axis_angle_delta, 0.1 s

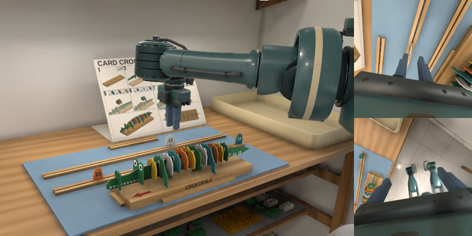R 415 39 329, 0 0 -100, 0 -100 0, 110. L 367 563 98, 0 -1 -100, -60 -80 1, 23. Base. Camera -684 311 469, 93 21 -31, 24 -97 4

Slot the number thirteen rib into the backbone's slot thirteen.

right position: 0.0 0.0 0.0
left position: 0.4 0.6 -1.3; rotation: 0.12 -0.10 -0.99 4.2
